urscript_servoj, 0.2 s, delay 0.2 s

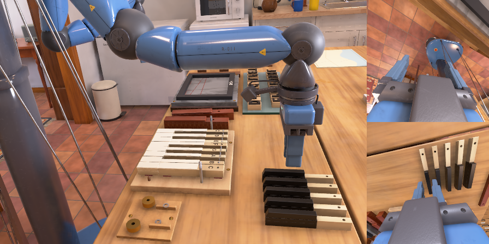R joints 27 29 63 0 -92 -7, 549 -457 944, 0 0 -100, -35 -94 0, 24. L joints 21 -17 131 0 -114 -21, 300 300 1010, 0 0 -100, 0 -100 0, 94. Torso joints 830. Base. Camera 267 -950 1294, 12 89 -43, 98 -17 -9
servoj([0.4767, 0.5074, 1.0932, 0.0007, -1.5989, -0.1177]) # right
rq_move(191) # right
servoj([0.3681, -0.2935, 2.2884, 0.0028, -1.9941, -0.3693]) # left
rq_move(0) # left
set_torso([0.830])
set_base([0.000, 0.000, 0.0000])

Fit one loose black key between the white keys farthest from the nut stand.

servoj([0.4765, 0.5134, 1.0124, 0.0007, -1.5239, -0.1262]) # right
